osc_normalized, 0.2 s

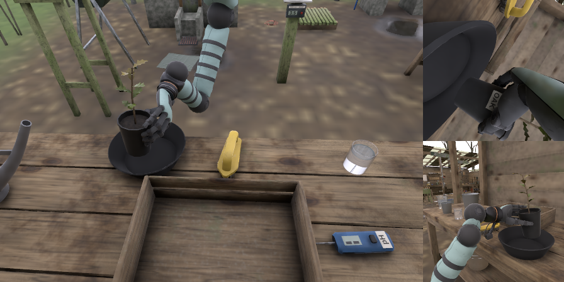R 612 -207 130, 64 -75 -17, 75 65 -8, 82, tips 15 0 125, 25 97 127, 5 97 126, -15 98 122, -38 94 107. Base. Camera 1127 55 624, -69 -7 -72, -7 100 -4

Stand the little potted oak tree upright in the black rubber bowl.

[-0.039, 0.023, -0.091, 0.124, 0.054, -0.060, -0.41, 0.000, 0.000, 0.000, 0.000, 0.000, 0.000, 0.000, 0.000, 0.000, 0.000, 0.000, 0.000, 0.000, 0.000, 0.000, 0.000, 0.000, 0.000]
